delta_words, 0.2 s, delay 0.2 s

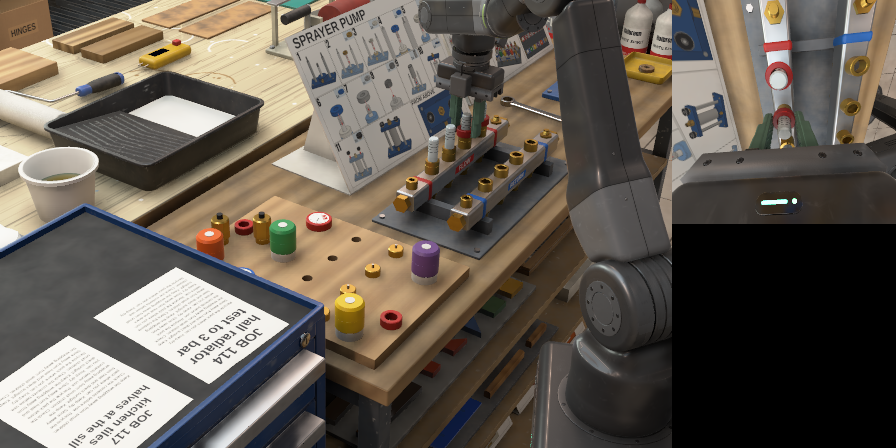R 240 741 1536, 0 100 0, 82 0 -58, 31. Base. Camera 846, 0 53 85, 100 0 0

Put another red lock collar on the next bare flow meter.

R left 1 up 2 open 14
